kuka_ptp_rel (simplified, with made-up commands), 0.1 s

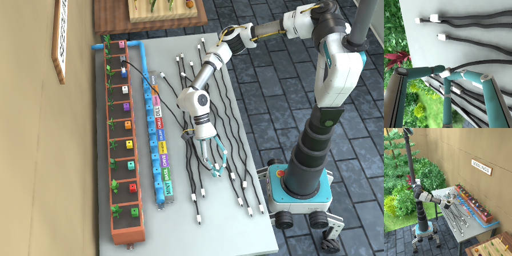R joints 64 17 -85 77 -74 55 -28, 449 230 844, -25 67 -70, -38 -73 -57, 10, tips 0 -13 198, -6 7 193, -10 4 197. Torso joints 359. Base. Camera 544 1156 2294, 0 -62 -78, -100 0 0

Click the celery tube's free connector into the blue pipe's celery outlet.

GRIP(41.1)
